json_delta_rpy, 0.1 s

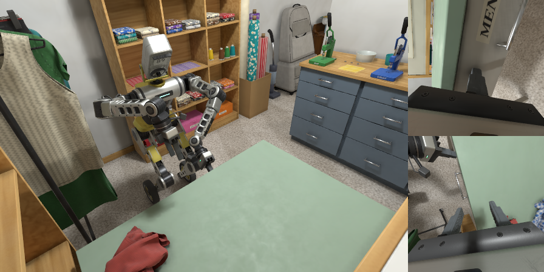R 602 -219 953, 31 9 -95, 95 1 31, 60. L 609 -41 715, 86 -12 -49, -50 -1 -87, 0. Base. Camera 1253 -518 1523, -68 46 -57, 60 80 -7

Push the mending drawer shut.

{}
